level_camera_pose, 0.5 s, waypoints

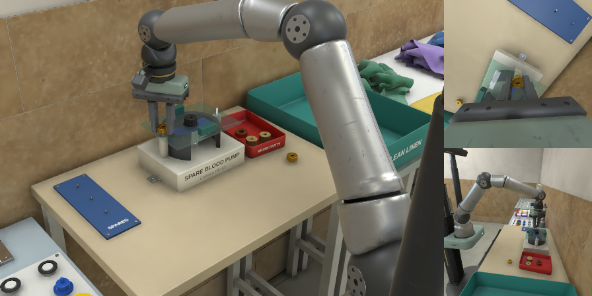R -122 584 1053, 0 100 0, -96 0 26, 24. Camera 710, 1 52 86, 100 -1 0
R469646513500600500404500526024

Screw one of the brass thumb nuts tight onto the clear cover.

R470646513500600500433500575000
